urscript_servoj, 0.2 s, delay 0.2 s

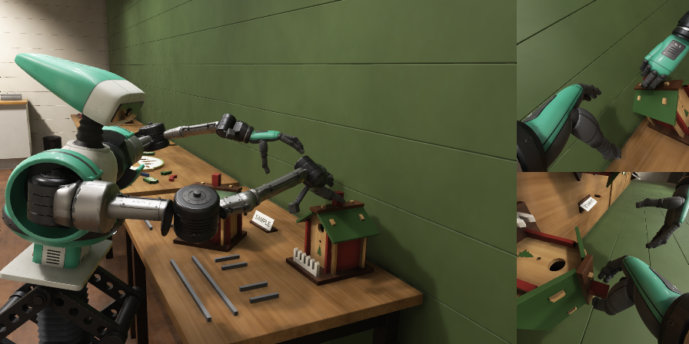R joints 94 8 -70 51 106 -42 -106, 726 112 218, 79 33 -52, -39 92 0, 39, tips 15 20 125, 24 73 126, 6 73 125, -10 41 63, -22 39 57. L joints 116 81 -91 119 54 -44 48, 593 281 289, 54 -8 -84, -83 12 -55, 96, tips 15 18 120, 21 -111 122, 4 -111 123, -13 -112 119, -28 -109 99. Torso joints 195. Base. Camera 436 -1114 576, 5 97 -23, 100 -5 2
servoj([1.6348, 0.1422, -1.2190, 0.8961, 1.8489, -0.7320, -1.8558]) # right
rq_move(153) # right
set_thumb([0.015, 0.020, 0.125]) # right
set_index([0.024, 0.073, 0.126]) # right
set_middle([0.006, 0.073, 0.125]) # right
set_ring([-0.010, 0.041, 0.063]) # right
set_little([-0.022, 0.039, 0.057]) # right
servoj([2.0249, 1.4081, -1.5872, 2.0821, 0.9447, -0.7634, 0.8322]) # left
rq_move(0) # left
set_thumb([0.015, 0.018, 0.120]) # left
set_index([0.021, -0.111, 0.122]) # left
set_middle([0.004, -0.111, 0.123]) # left
set_ring([-0.013, -0.112, 0.119]) # left
set_little([-0.028, -0.109, 0.099]) # left
set_torso([0.195])
set_base([0.000, 0.000, 0.0000])

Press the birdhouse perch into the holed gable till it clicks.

servoj([1.6475, 0.1431, -1.2147, 0.8963, 1.8470, -0.7426, -1.8455]) # right
rq_move(154) # right
set_thumb([0.015, 0.019, 0.125]) # right
set_ring([-0.010, 0.041, 0.065]) # right
set_little([-0.022, 0.039, 0.059]) # right
set_index([0.021, -0.111, 0.121]) # left
set_middle([0.004, -0.111, 0.122]) # left
set_base([0.000, 0.000, -0.0004])
